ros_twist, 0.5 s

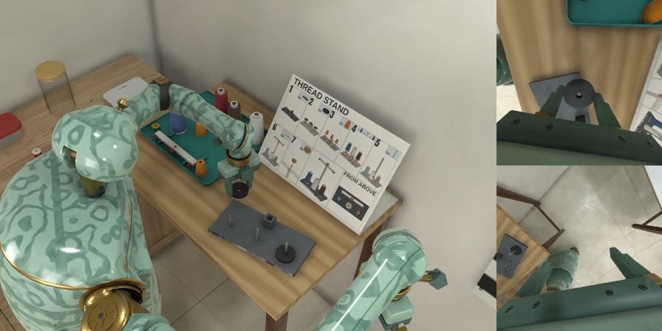R 530 -355 326, 0 0 -100, 0 -100 0, 110. L 434 225 84, 0 1 -100, 97 26 0, 55. Base. Camera 168 -726 1236, 20 65 -73, 96 -29 0

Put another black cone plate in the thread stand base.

right_twist: {linear: {x: 0.000, y: 0.000, z: 0.000}, angular: {x: 0.00, y: 0.00, z: 0.00}}
right_gripper: {position: 0.110}
left_twist: {linear: {x: 0.020, y: -0.219, z: 0.035}, angular: {x: 0.00, y: 0.01, z: -0.38}}
left_gripper: {position: 0.045}
cmd_vel: {linear: {x: 0.000, y: 0.000}, angular: {z: 0.000}}
